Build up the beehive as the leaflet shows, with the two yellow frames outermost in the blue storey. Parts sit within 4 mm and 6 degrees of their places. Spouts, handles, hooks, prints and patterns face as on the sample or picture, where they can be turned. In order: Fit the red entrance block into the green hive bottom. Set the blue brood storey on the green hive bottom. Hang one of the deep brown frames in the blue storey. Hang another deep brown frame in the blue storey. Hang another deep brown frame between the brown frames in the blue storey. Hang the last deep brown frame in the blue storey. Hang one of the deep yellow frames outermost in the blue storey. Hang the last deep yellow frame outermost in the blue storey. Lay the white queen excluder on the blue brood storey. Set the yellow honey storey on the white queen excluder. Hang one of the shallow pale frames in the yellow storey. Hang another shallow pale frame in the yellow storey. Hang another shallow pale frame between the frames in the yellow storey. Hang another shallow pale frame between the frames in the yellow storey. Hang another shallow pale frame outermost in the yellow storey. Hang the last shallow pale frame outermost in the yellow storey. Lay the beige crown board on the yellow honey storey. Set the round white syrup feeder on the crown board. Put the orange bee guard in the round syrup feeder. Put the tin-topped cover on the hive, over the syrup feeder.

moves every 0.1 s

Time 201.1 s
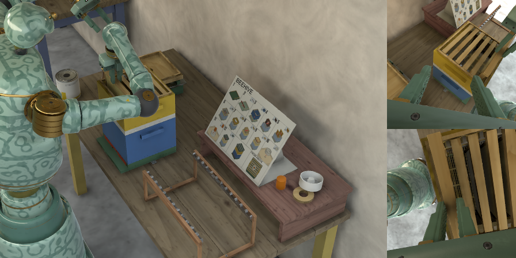C539 R432829722494599512585499552016e463804655 L417802775566565462452499413062e313791800

R499526499499500499500
R499517499
R499509501
R499505502
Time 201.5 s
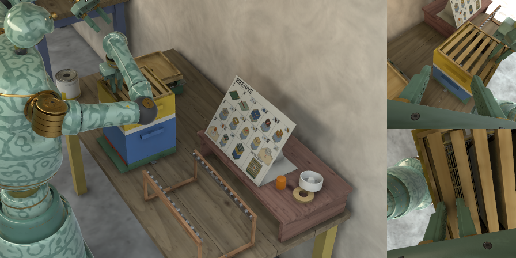C539 R431837722495599511586499552016e462810654 L417802775566565462452499413062e313791800

R499503501502500501500
R500502500504500502510
R500501499503500502504
hold
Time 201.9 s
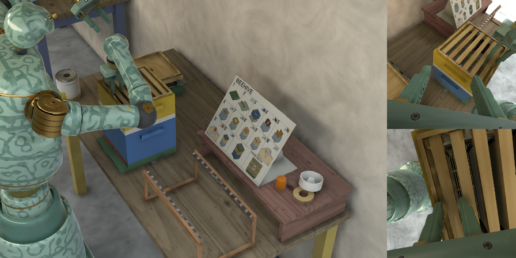C539 R431838722492599515585499552020e461813653 L417802775566565462451499413062e313791800

hold
hold
hold
hold
